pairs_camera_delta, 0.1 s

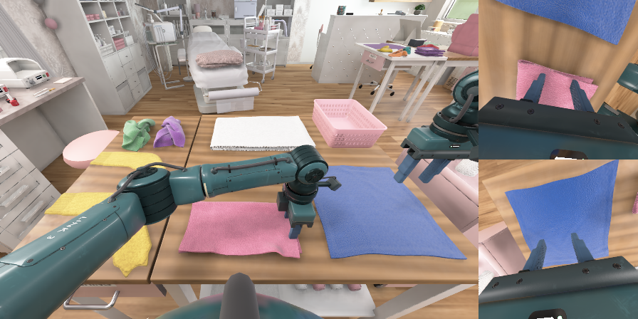R 408 41 447, 0 77 64, -100 0 1, 50. L 137 172 506, 2 78 63, 0 63 -78, 50. Base. Head 0 40. Camera 1279, 0 -77 -64

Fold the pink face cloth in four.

L: position x=+0 y=+3 z=+3 | base forward=+0 left=+0 turn_left=+0.0
